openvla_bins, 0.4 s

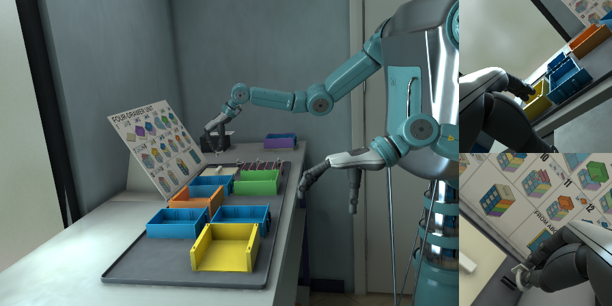R -47 -15 1387, 10 97 24, -97 4 22, 0, tips 15 41 124, 23 53 126, 5 55 125. L 208 100 791, -33 91 23, 94 33 6, 96, tips 15 12 123, 21 -106 124, 4 -106 125. Base. Camera 1184, -9 -97 -23

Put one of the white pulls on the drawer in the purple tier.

142 122 135 128 129 128 0 128 128 128 128 128 128 128 128 128 128 128 128 128 128 128 255 128 128 128 128 128 128 128 128 128 128 128 128
